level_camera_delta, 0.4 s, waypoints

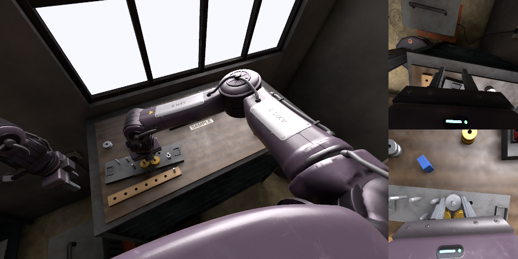R -200 609 336, -16 94 30, 88 0 48, 38. L -426 555 196, 1 100 0, -53 1 85, 43. Base. Camera 660, 0 79 62, 100 0 0

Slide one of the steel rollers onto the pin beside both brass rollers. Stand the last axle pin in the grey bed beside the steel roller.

R500498500500500500515 B500500500
